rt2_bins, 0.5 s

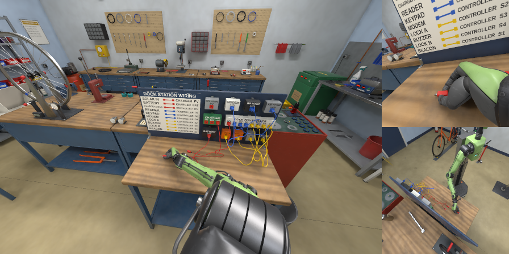R 558 -518 12, 73 19 -66, 32 -94 8, 4, tips 18 33 123, 16 59 123, 7 44 72, -10 40 64. Base. Head -60 36. Camera 93 -75 702, 41 -70 -58, -86 -50 0

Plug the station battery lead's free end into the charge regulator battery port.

0 128 128 128 128 129 128 255 129 137 124 130 120 124 128 128 125 128 128 125 128 128 128 128 128
